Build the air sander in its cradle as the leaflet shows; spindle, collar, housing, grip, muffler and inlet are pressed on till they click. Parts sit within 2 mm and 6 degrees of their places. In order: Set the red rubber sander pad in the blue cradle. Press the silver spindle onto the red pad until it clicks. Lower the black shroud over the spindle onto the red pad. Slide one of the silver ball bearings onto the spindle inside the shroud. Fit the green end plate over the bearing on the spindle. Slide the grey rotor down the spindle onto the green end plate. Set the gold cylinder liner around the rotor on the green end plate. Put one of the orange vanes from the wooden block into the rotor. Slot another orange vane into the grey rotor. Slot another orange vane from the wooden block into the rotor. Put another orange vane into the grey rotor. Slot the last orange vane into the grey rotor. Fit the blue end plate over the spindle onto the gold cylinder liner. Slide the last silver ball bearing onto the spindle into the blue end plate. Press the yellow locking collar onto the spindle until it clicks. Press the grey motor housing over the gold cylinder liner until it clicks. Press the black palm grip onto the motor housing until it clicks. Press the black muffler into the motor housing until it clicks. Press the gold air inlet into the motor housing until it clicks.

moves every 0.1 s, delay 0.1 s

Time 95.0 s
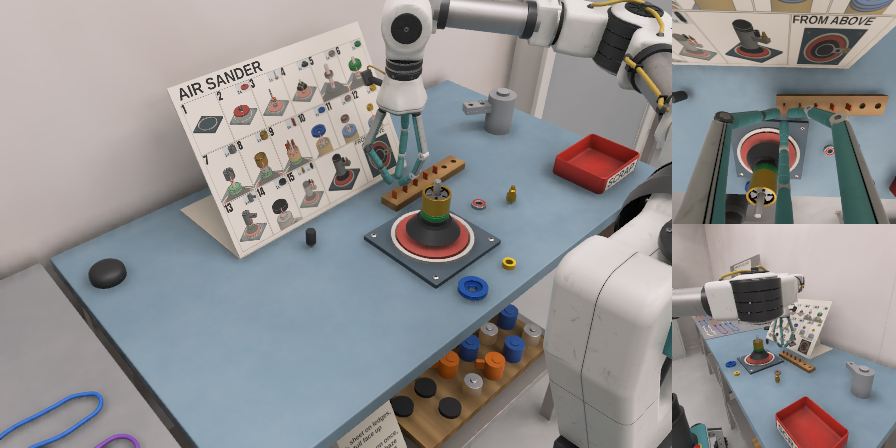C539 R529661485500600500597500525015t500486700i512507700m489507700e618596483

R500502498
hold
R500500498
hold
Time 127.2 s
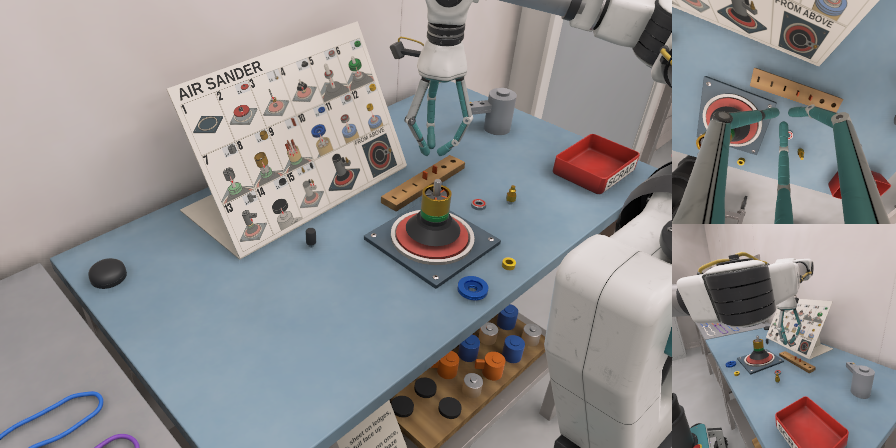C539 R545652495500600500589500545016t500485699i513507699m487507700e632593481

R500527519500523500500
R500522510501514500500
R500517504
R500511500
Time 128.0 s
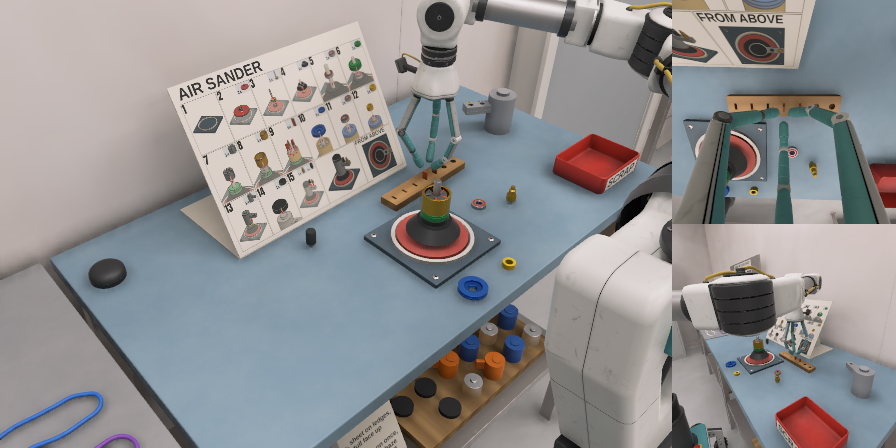C539 R545662500500600500597500525016t500485699i513507699m487507700e632597482

hold
hold
R499504499
R499508499
R499512500
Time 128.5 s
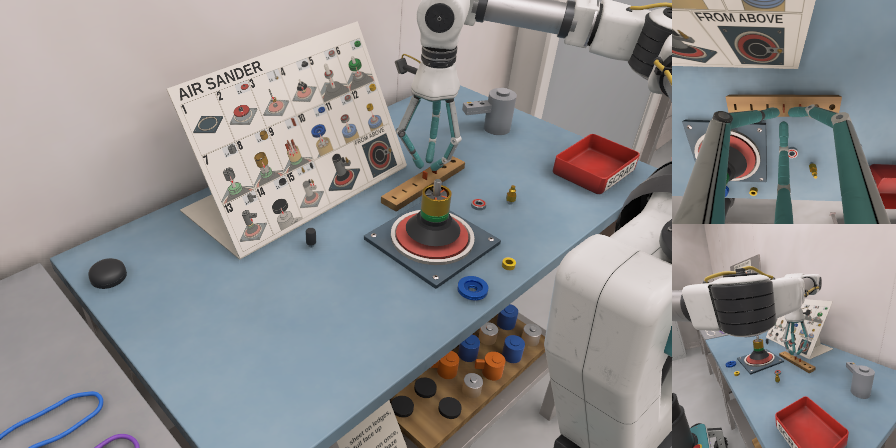C539 R545663501500600500597500525016t500485699i513507699m487507700e632598482

R499513500t500502500i498499500m503499500
R499512499t500504500i496498500m505498500
R499510498
Rt500504500i496498500m504497500
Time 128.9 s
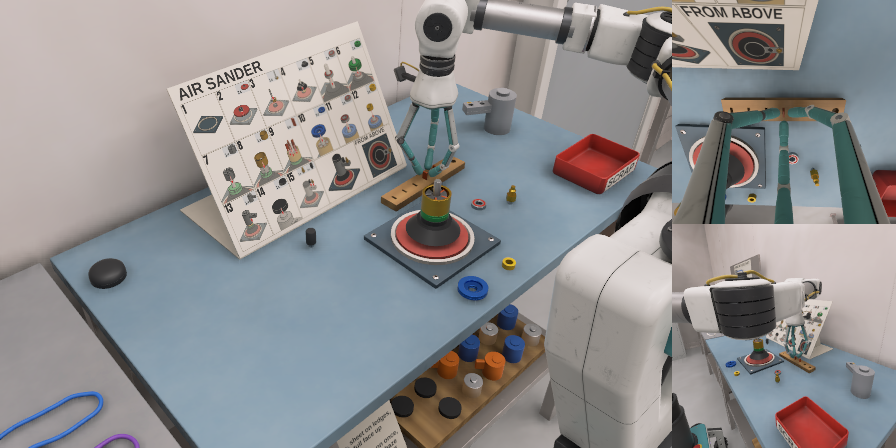C539 R545667501500600500597500525010t500488699i510506699m491506700e632599482

R500502499t500504500i496498500m504497500
Rt500504500i496498500m504497500
Rt500504500i496497500m504498500
Rt500501500i498498499m503499499
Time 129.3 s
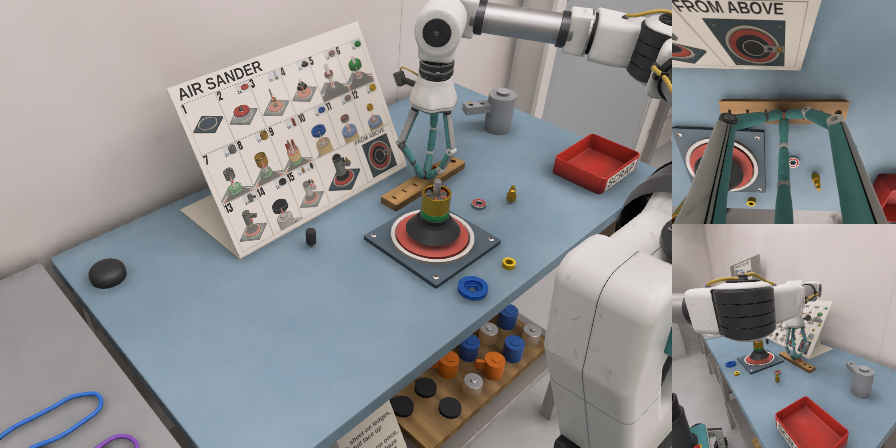C539 R545668501500600500597500525002t500492700i506504700m494503700e632600482

Rt500503498i495497497m506497497
hold
Ri495497498
R500497498t500503499
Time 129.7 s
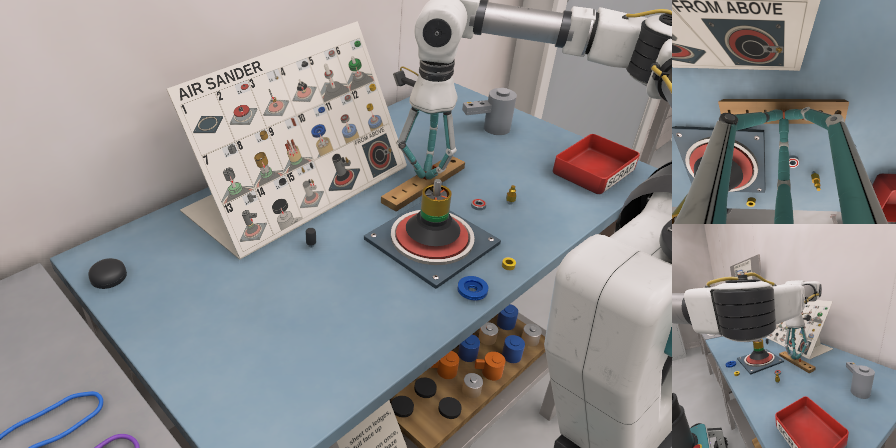C539 R545669501500600500597500525001t500492699i506504699m495503699e632600482

R500490498e501494500
R500480497500501500500
R499466492500509500500
R498456485500518500500
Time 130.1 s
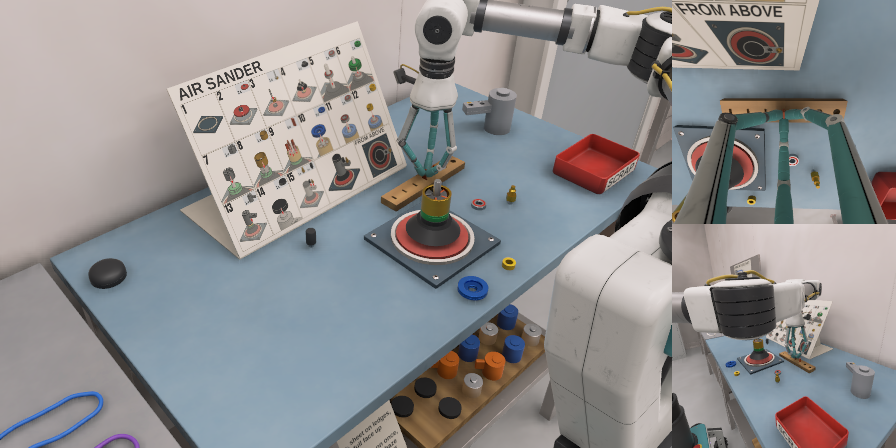C539 R545665501500600500597500524001t500492699i506503699m495503699e632597482

R496451476500530500500
R496453468500540500500
R495459463500547499500
R495465462500550499500
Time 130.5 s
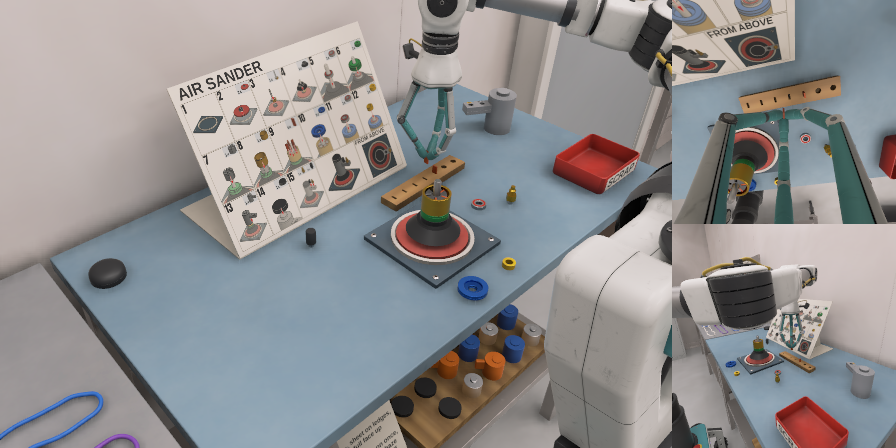C539 R544651494499600500600501491001t500492699i506503699m495503699e631592482

R495470461499551499500e495488500
R495473462500551500500e497486499
R495476461500552500500
R495479461500552500500
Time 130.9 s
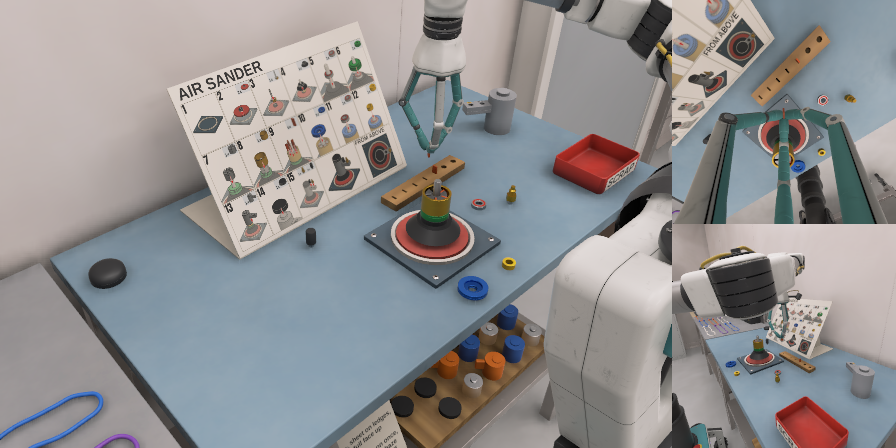C539 R543642482500600500580500440001t500492699i506503699m495503699e629587481

R495482461499552500500m504497498
R495484462499552500500
R495486461499551500500
R495488461500551500500
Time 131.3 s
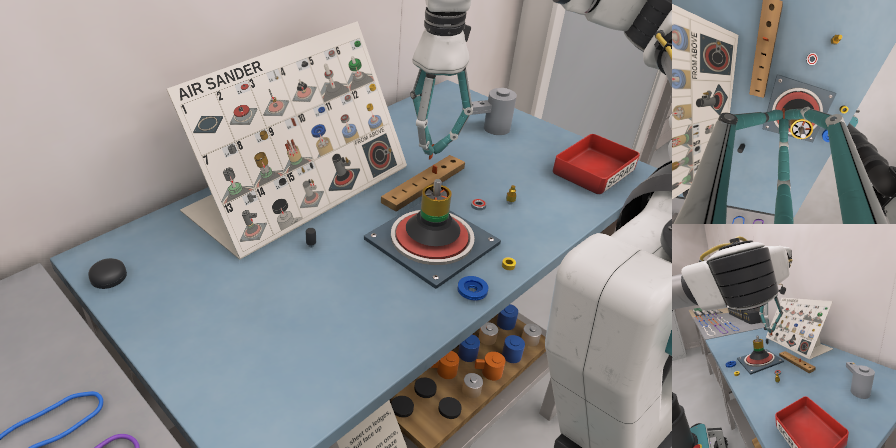C539 R541636470500600500535500406001t500492699i506503699m495502699e626584481

R495492462500550500500
R495496464500548500500
R496504470499539500500
R497511478499529500500e499498500
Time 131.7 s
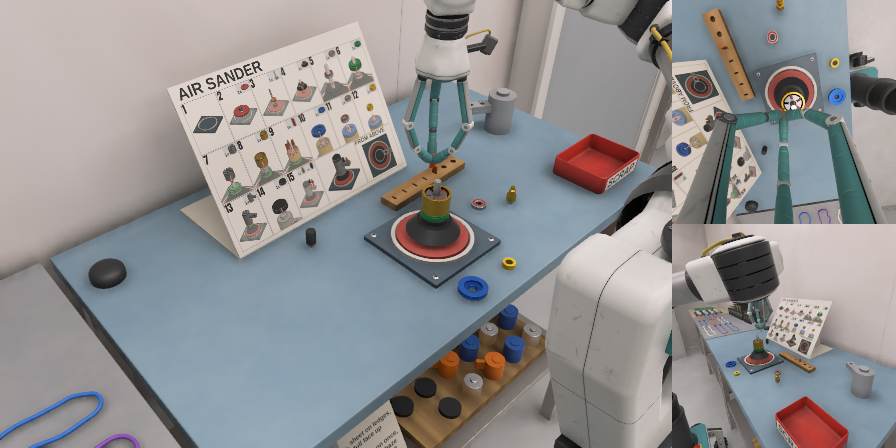C539 R540634459500600501482501402001t500492699i506503699m495502699e622582481

R499515487e503501500
R500516493499508500500e504504500
R500513497e505504500
R500510498e504504500
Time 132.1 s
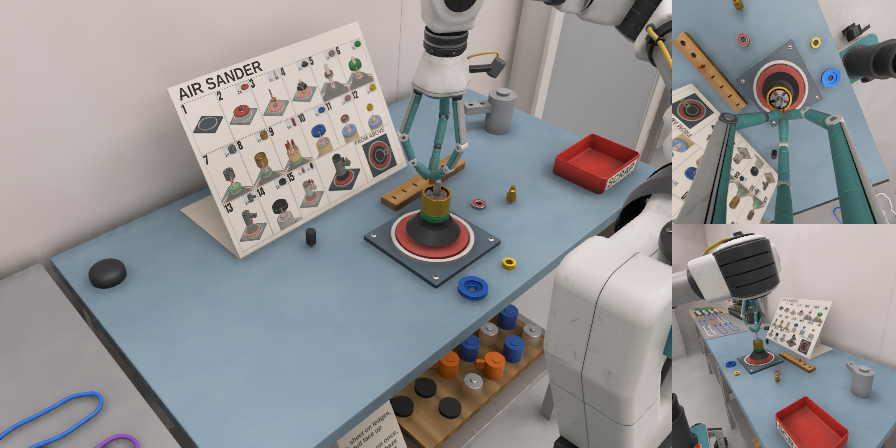C539 R540639454500600500464500407001t500492699i506503699m495502699e622582482

R500506498e503504500
R500503498
hold
hold
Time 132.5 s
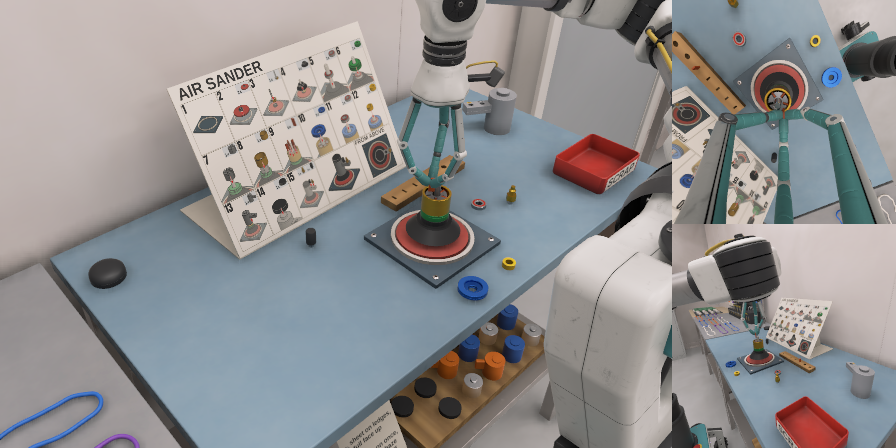C539 R540641454500600499463499407001t500492699i506503699m495502699e623583482

hold
R498501504500501495500
R496503508499501491500
R495505507
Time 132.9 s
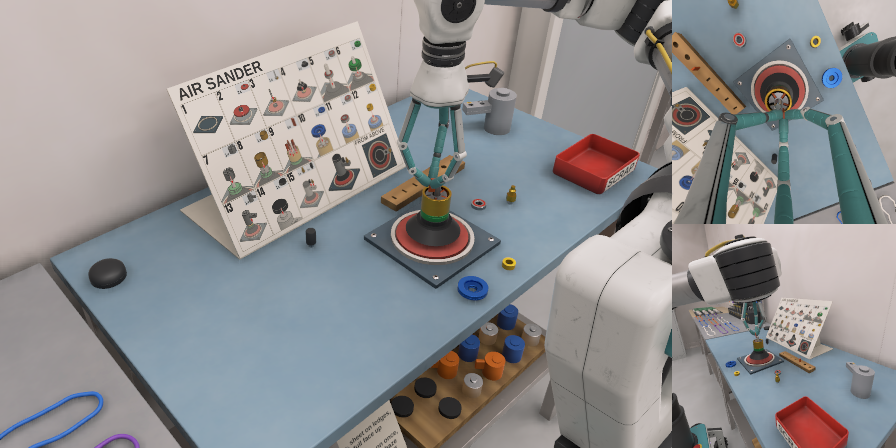C539 R539642455504600499463501407001t500492699i506503699m495502699e620583482

R496505504499500495500
R499504500
R499503499
R498503499
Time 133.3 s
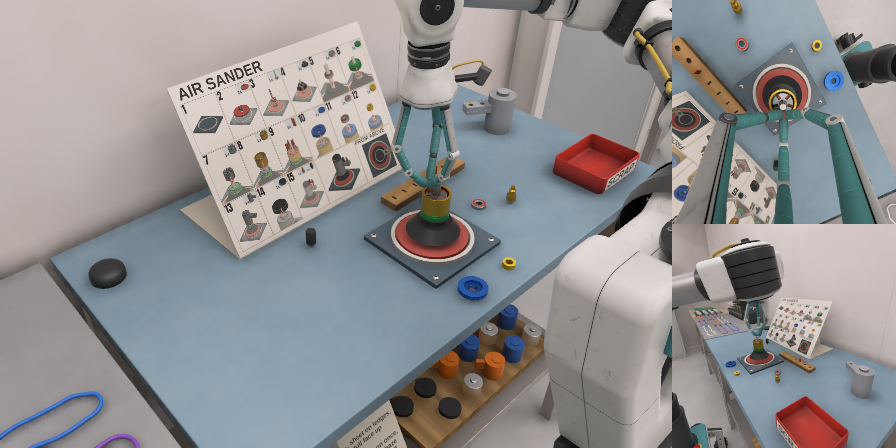C539 R539643457508600498463501407001t500492699i506503699m495502699e617583482

R497503499i496496498
R498503498
R500504498
R500505498
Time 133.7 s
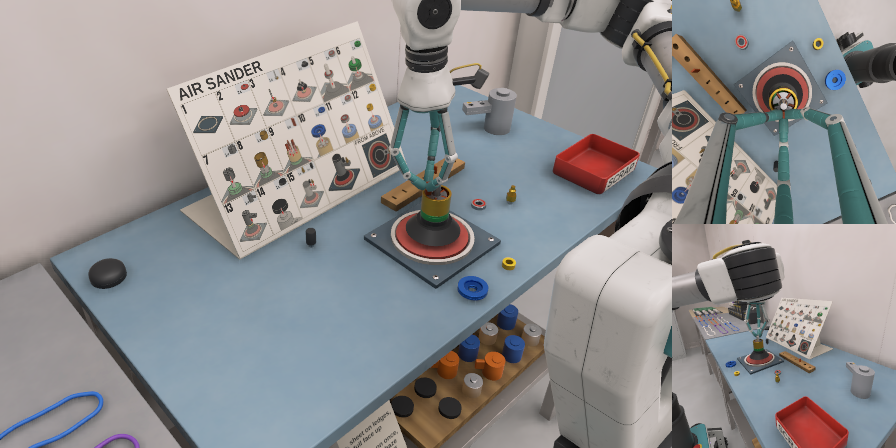C539 R538645457508600498463501407001t500492699i506503699m495502699e617584482

R501506499
hold
hold
hold
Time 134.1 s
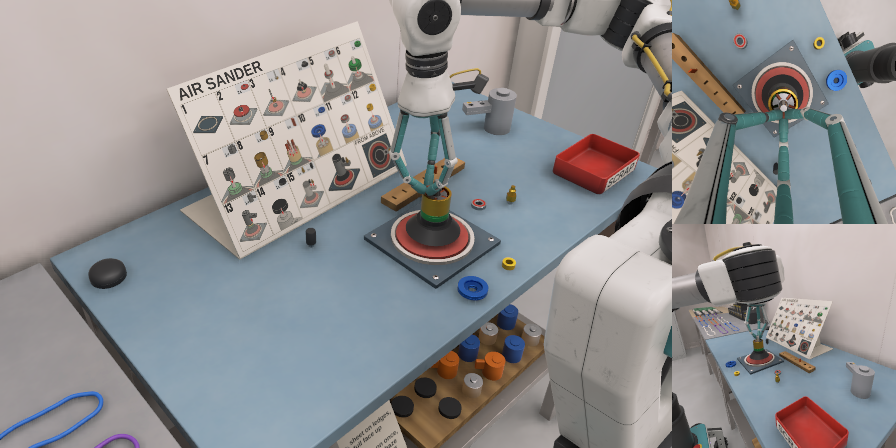C539 R538647457508600498463501407001t500492699i506503699m495502699e617585482

hold
Rt500503499i496498498m503498499
R500498498t500501500i499499500m501499500
Rt500499500i501500500m499500500
Rt500498500i501500500m499501500
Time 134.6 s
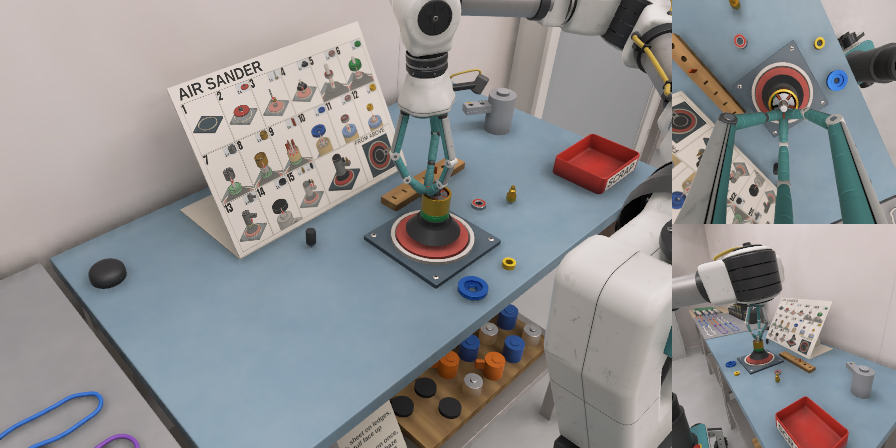C539 R539647457508600498463501407002t500492699i506503699m494502699e617585482

Rt500498500i502501500m498501500
Rt500498500i502501500m498502500
Rt500498500i503502500m498502500
Rt500499500m497502500
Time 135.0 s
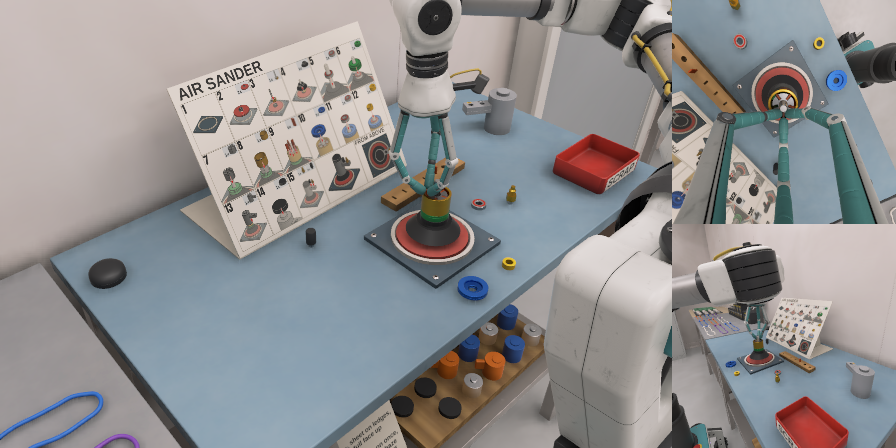C539 R539646457508600498463501407007t500489699i509504699m492504699e617585482

Rm497502500
Ri501501500
Rt500499500
hold
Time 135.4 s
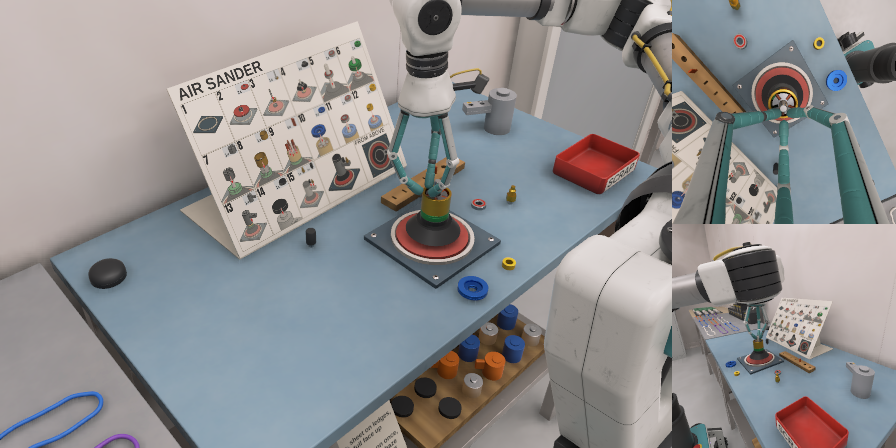C539 R539646457508600498463501407012t500488699i511506699m489506699e617585482

R500497499
R500490499
R500482499500499500500t500498500i502501500m498501500
R501477503500494500500
R502477509499486500500
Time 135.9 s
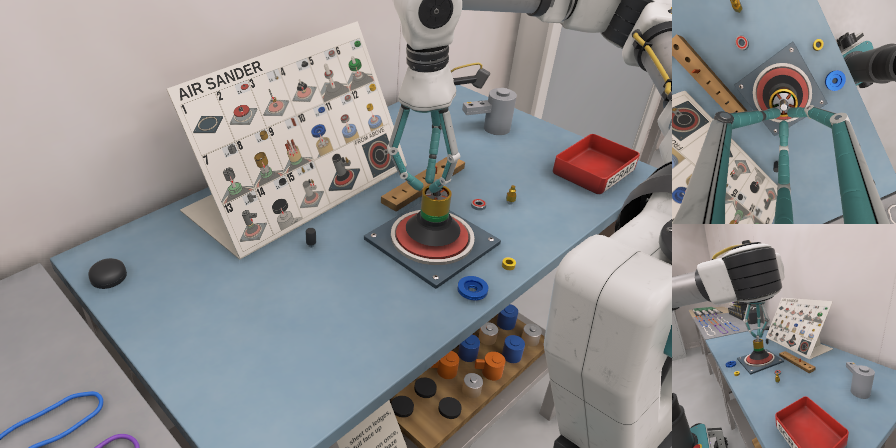C539 R539641457508600498466501406016t500486699i512507699m488507699e617583482

R505482518498475501500
R508489525498466502500
R509495530498459502500
R510499532498456502500
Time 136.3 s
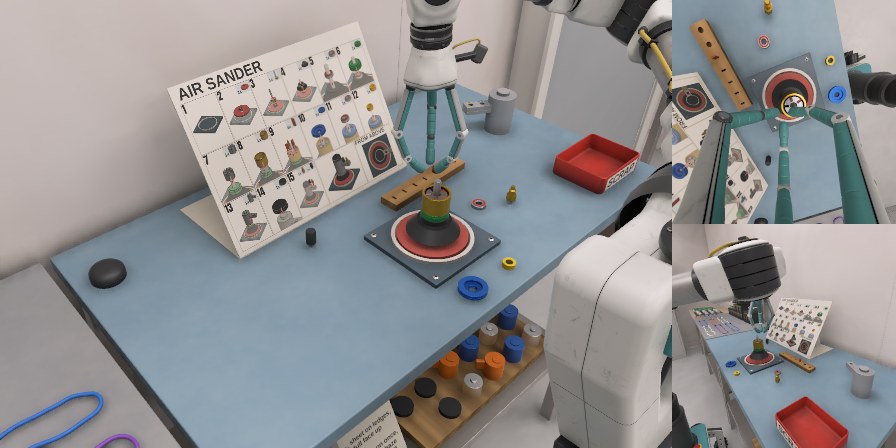C539 R540638464507600498496499400016t500485699i513507699m487507699e621583482

R509502533498454502500
R509504534498454502500e518508499
R510506534498454502500e519506498
R510508534499454502500
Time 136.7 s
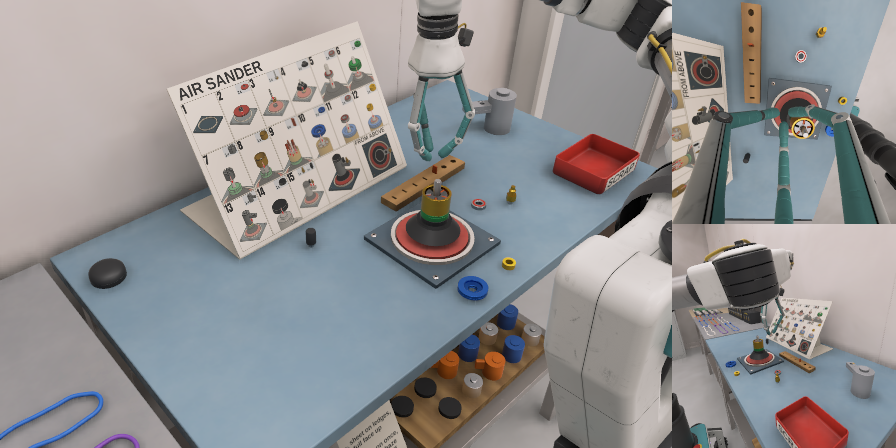C539 R543640476505600498544496410016t500485699i513507699m487507699e626586482

R510509533499454503500
R510511533499453503500
R510513534500453502500
R510515534500453502500
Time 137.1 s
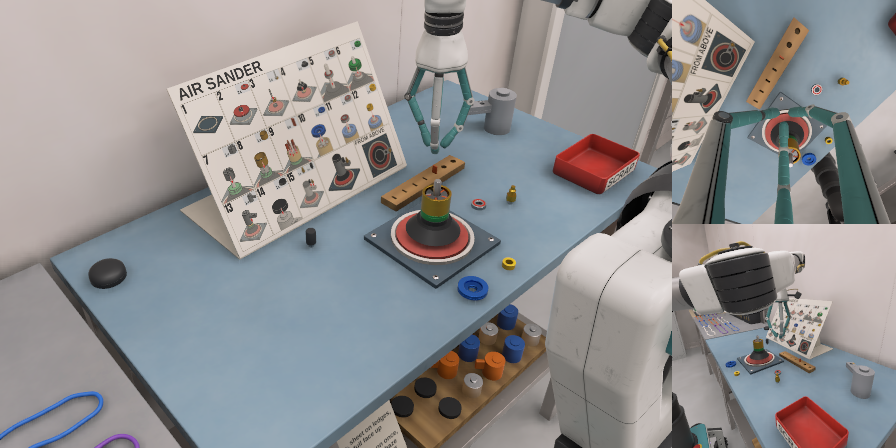C539 R546643487503600499582497443016t500485699i513507699m487507699e630589481

R510517534500454502500
R509519533500454502500
R509523532500456502500
R509526530500458502500
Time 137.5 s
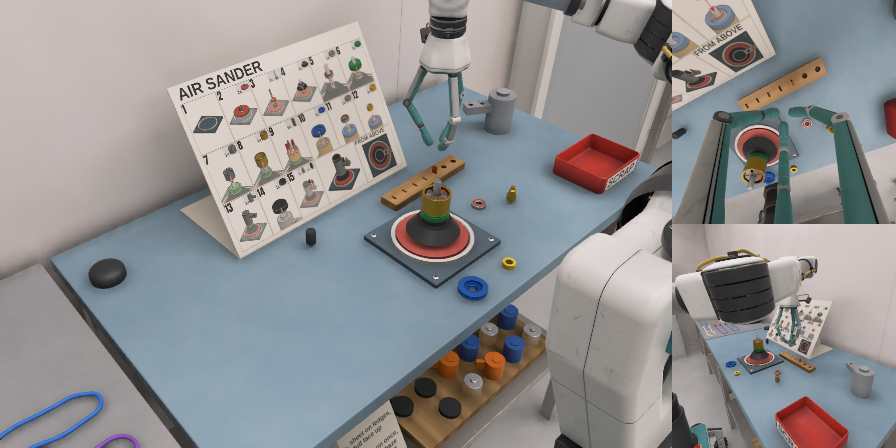C539 R549650498502600499599498490016t500485699i513507699m487507699e633592481

R507527524501466502500
R506526518501475501500
R503522510501484501500
R502517504
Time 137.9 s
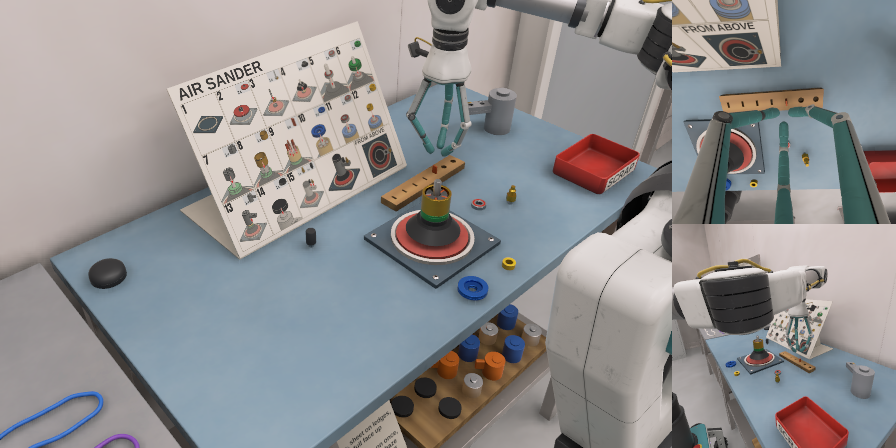C539 R550658505500600499598500522016t500485699i513507699m487507699e635596481

R500512501
R500507499
R499504499
R500502498
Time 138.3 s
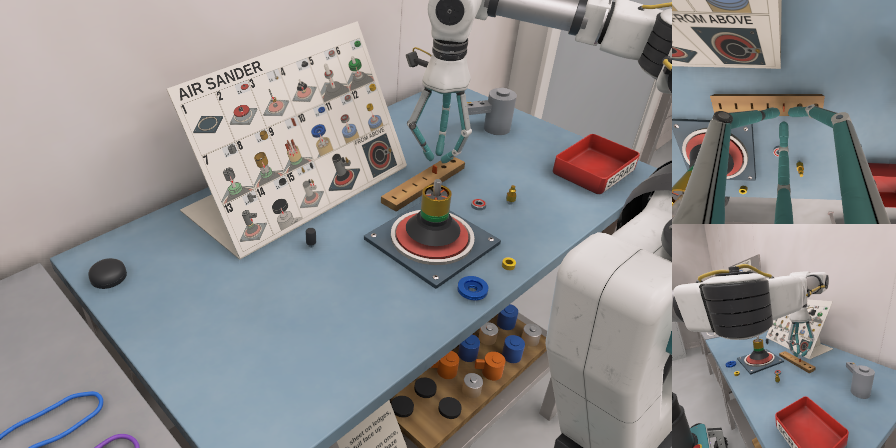C539 R550662506500600500597500525016t500485699i513507699m487507699e636597481

R500501498
hold
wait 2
R499503499
R499508499
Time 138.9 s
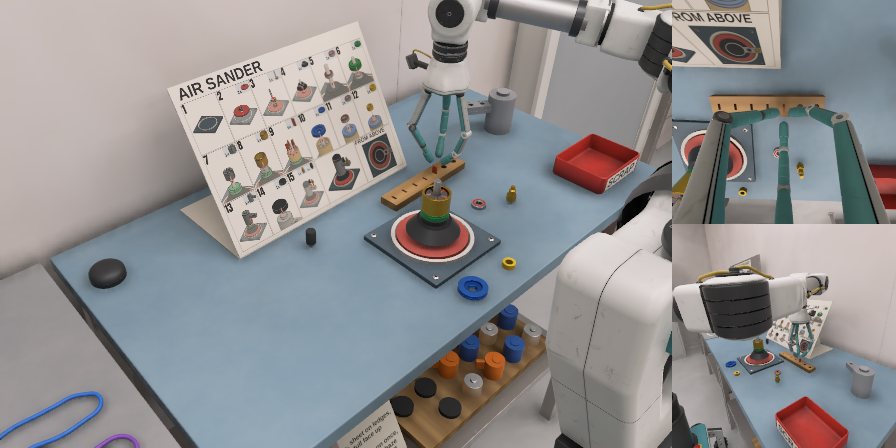C539 R551662506500600500597500525016t500485699i513507699m487507699e636597481

R499512500
R499514499t500502500i498499500m503499500
R499512499t500504500i496498500m504498500e502502500
R499509499i496498500m504498500
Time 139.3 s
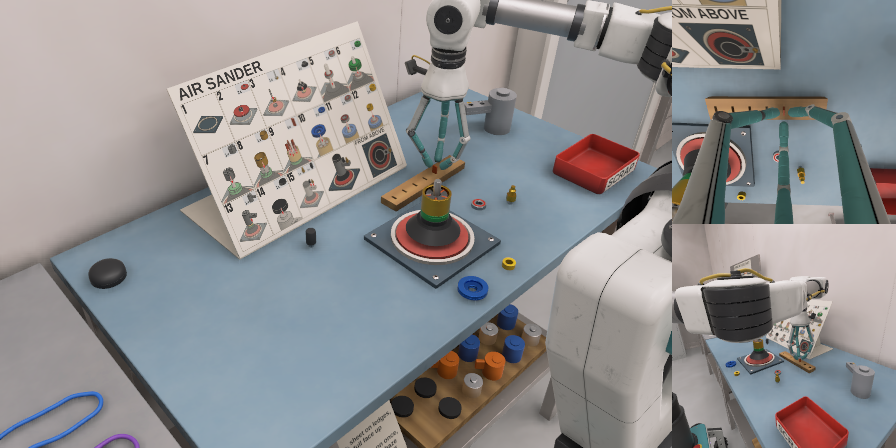C539 R550666506500600500597500525014t500486699i512507699m489507699e636599481

Rt500504500i496498500m504497500
Rt500504500i496498500m504498500
Ri496498500m504498500
R500499498t500504500i496497500m505498500
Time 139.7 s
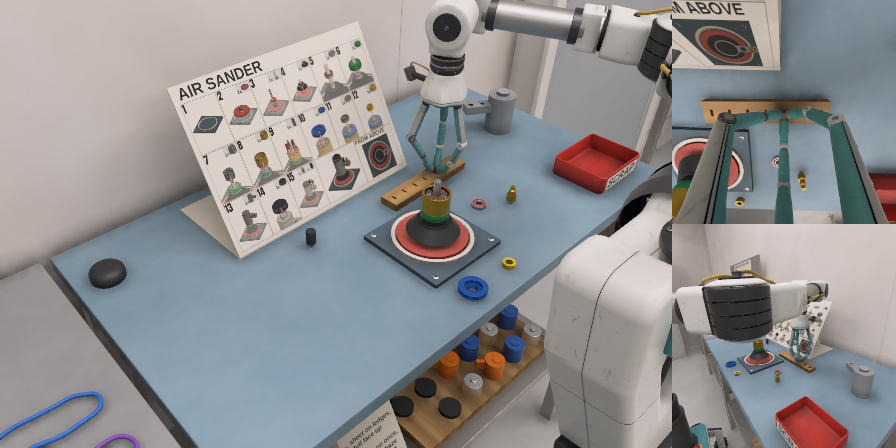C539 R550668506500600500597500525003t500492699i507504700m493504700e636598481

Rt500501500i497498499m503498499
Rt500503498i495497497m505497497
Rt500503498
hold
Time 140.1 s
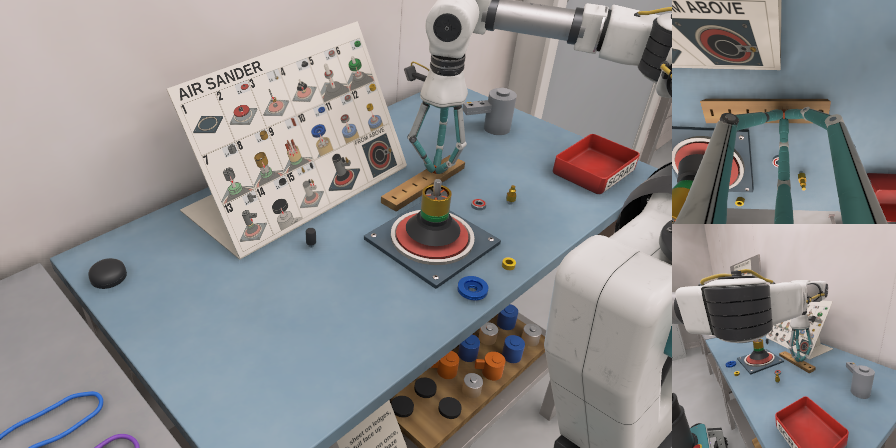C539 R550668506500600500597500525001t500492699i506504699m494503699e636598481

R500498499
R500490499
R500481498500498500500
R498467493500490500500
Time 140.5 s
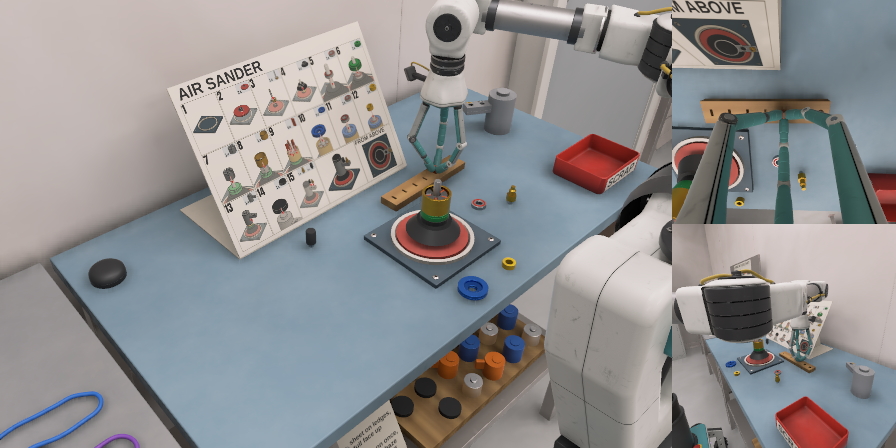C539 R550667506500600500597500525001t500492699i506504699m495503699e636598481

R497457487500480500500
R495455480500468500500
R494458474500459500500
R493464471500453499500
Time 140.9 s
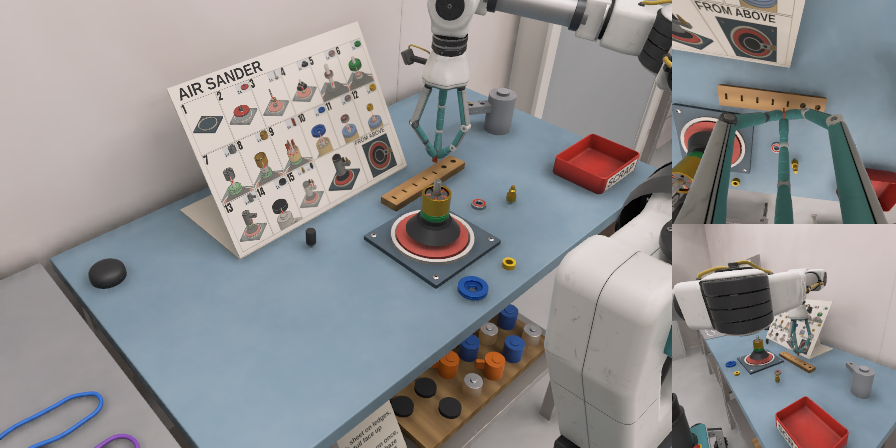C539 R549655502500600500589500546001t500492699i506504699m495503699e635594481

R492469470500450500500
R492473470500449500500e496489500
R492476469500449500500e496490500
R492478469500449500500
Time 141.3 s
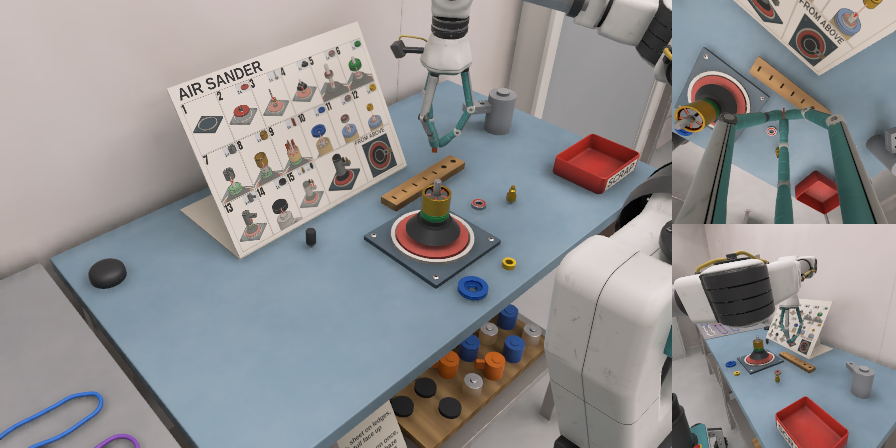C539 R547646493500600500552500586001t500492699i506504699m495503699e633590481

R492481469500449499500
R493482470500449499500
R493483470500449500500
R493485470500449500500
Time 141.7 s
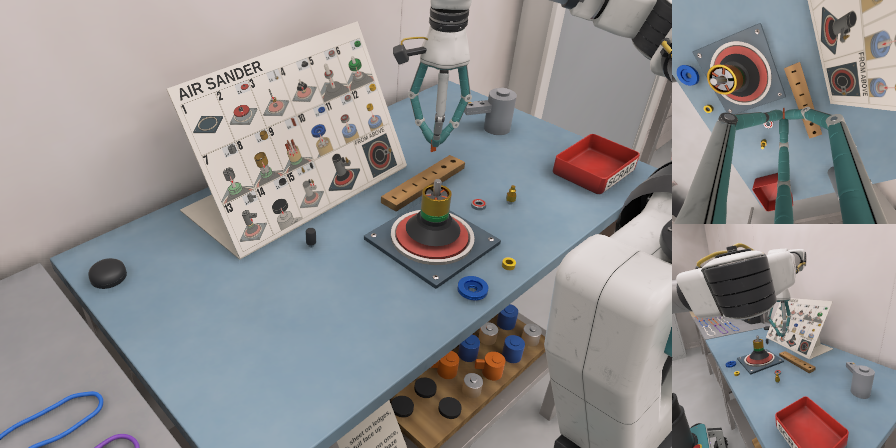C539 R545640484500600500498500600001t500492699i506504699m495503699e630589481

R492486469499449500500
R492488469499449500500
R492489469499449500500e491496501
R493490470500449500500
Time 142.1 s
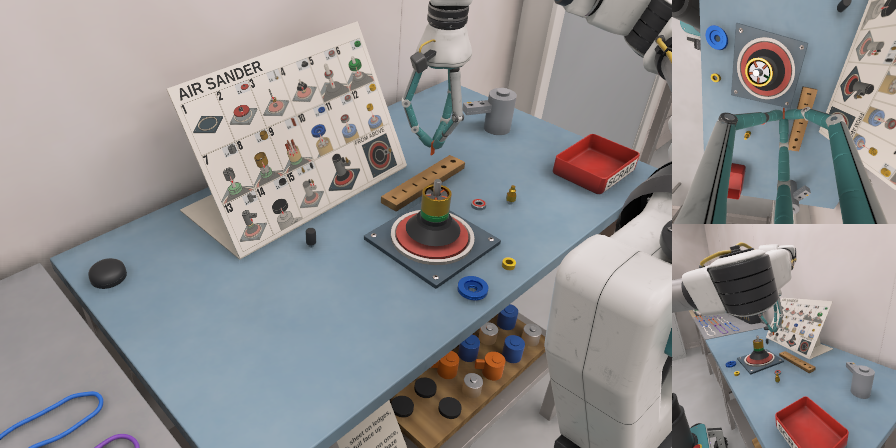C539 R542636473500600500439500579001t500492699i506504699m495503699e627588482

R493492470500449500500
R493495470500450500500
R493499471500452500500
R494506476500461500500
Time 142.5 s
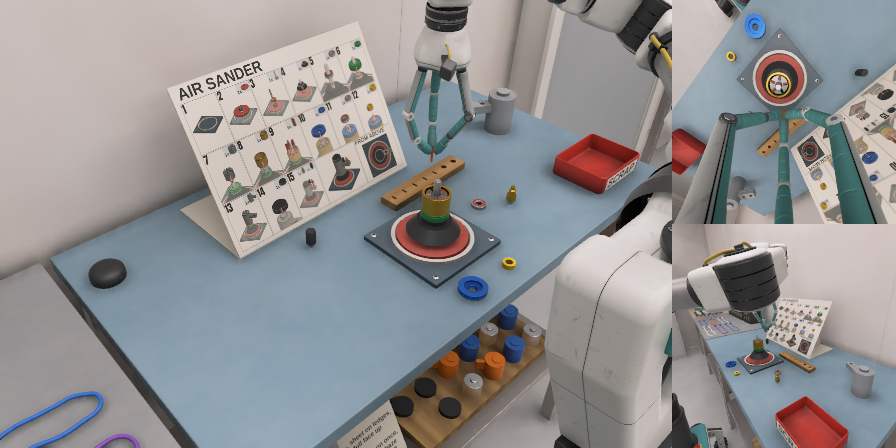C539 R540634466500600500409500542001t500492699i506504699m495503699e623587482

R495512482500471500500
R497515489500483500500
R499515494
R500512497i496497499m504497499
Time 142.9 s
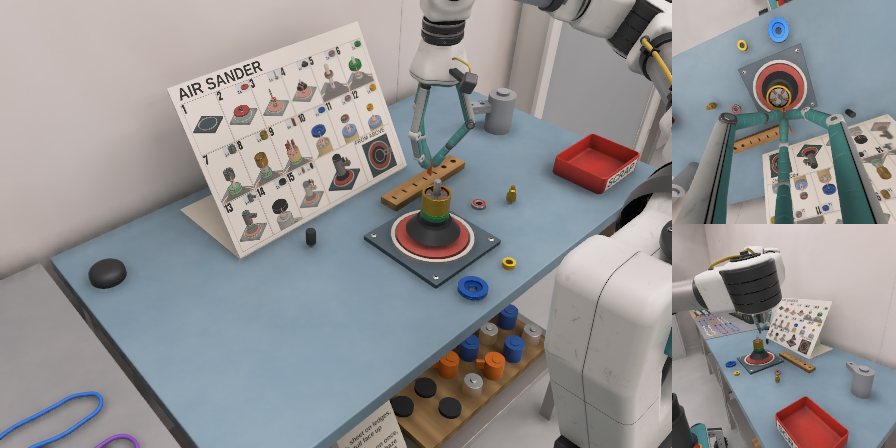C539 R539638460500600500401500512001t500492699i506504699m495503699e621590483

R500509498500499500500
R500506498
R500504498
hold
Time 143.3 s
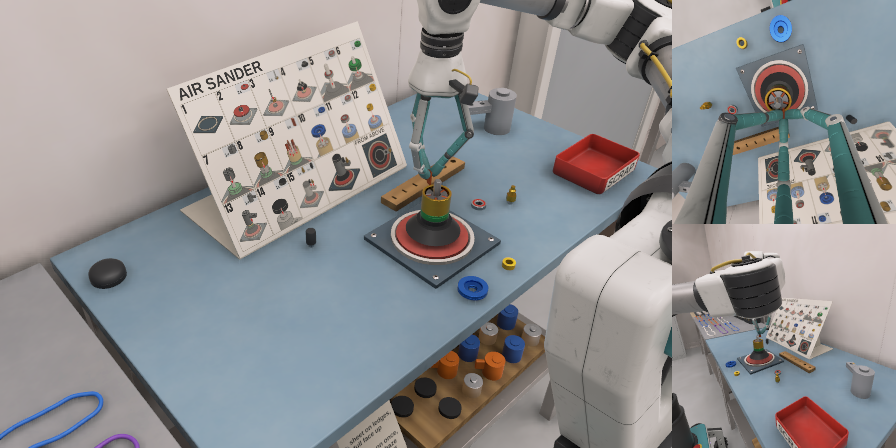C539 R539641460500600500401500510001t500492699i506503699m494503699e622591483

hold
hold
hold
R504501501498499501500
R508503503497498502500
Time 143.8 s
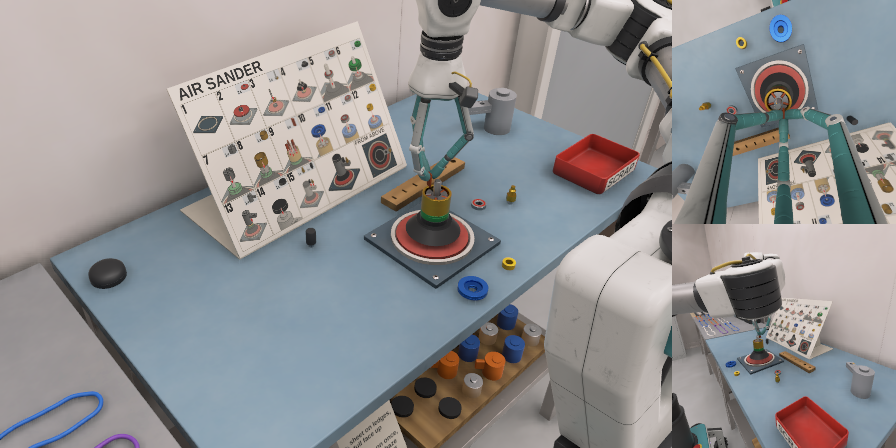C539 R539641460500600500400500510001t500492699i506503699m494503699e622591483

R508504503497499502500
R505504502
R501504500499500501500
R499503500
